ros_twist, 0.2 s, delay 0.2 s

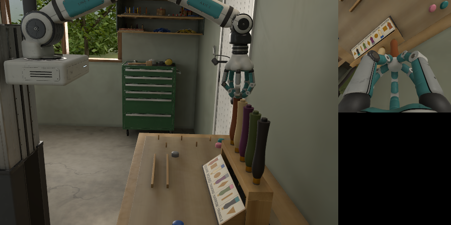R 772 -12 1192, 5 0 -100, 100 3 5, 28, tips 0 -21 145, 21 -7 145, 13 19 146, -13 18 145, -20 -6 144. Base. Camera 492 -1089 1418, 2 96 -27, 100 -1 3

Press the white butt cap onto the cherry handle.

twist: {linear: {x: 0.006, y: 0.001, z: 0.055}, angular: {x: 0.00, y: 0.00, z: 0.00}}
gripper: {position: 0.013}
thumb: {thumb_x: 0.000, thumb_y: 0.000, thumb_z: 0.000}
index: {index_x: 0.000, index_y: 0.000, index_z: 0.000}
middle: {middle_x: 0.000, middle_y: 0.000, middle_z: 0.000}
ring: {ring_x: 0.000, ring_y: 0.000, ring_z: 0.000}
little: {little_x: 0.000, little_y: 0.000, little_z: 0.000}
cmd_vel: {linear: {x: 0.000, y: 0.000}, angular: {z: 0.00}}
